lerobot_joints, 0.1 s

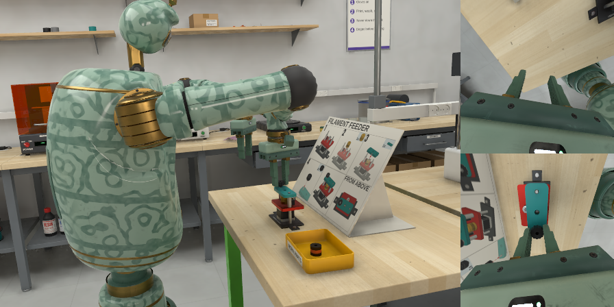R joints 107 11 -106 94 -108 90 -46, 453 -4 960, 0 0 -100, -99 -17 0, 24. L joints 110 53 -100 119 128 -104 54, 424 226 1008, 1 0 -100, -69 -73 0, 46. Torso joints 315. Base. Camera 21 -1025 1262, 26 95 -19, 96 -28 -6
{"right_j1.pos": 107.4, "right_j2.pos": 11.2, "right_j3.pos": -106.0, "right_j4.pos": 94.3, "right_j5.pos": -108.4, "right_j6.pos": 90.2, "right_j7.pos": -45.5, "right_grip.pos": 22, "left_j1.pos": 110.2, "left_j2.pos": 53.3, "left_j3.pos": -100.3, "left_j4.pos": 119.3, "left_j5.pos": 128.3, "left_j6.pos": -103.9, "left_j7.pos": 54.4, "left_grip.pos": 42, "t1.pos": 314.9, "forward.pos": 0.0, "left.pos": 0.0, "turn_left.pos": 0.0}

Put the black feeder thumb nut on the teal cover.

{"right_j1.pos": 105.6, "right_j2.pos": 11.7, "right_j3.pos": -104.2, "right_j4.pos": 94.4, "right_j5.pos": -110.9, "right_j6.pos": 92.0, "right_j7.pos": -19.6, "right_grip.pos": 13, "left_j1.pos": 110.2, "left_j2.pos": 53.2, "left_j3.pos": -100.3, "left_j4.pos": 119.3, "left_j5.pos": 128.4, "left_j6.pos": -103.9, "left_j7.pos": 54.4, "left_grip.pos": 42, "t1.pos": 314.8, "forward.pos": 0.0, "left.pos": -0.1, "turn_left.pos": 0.0}
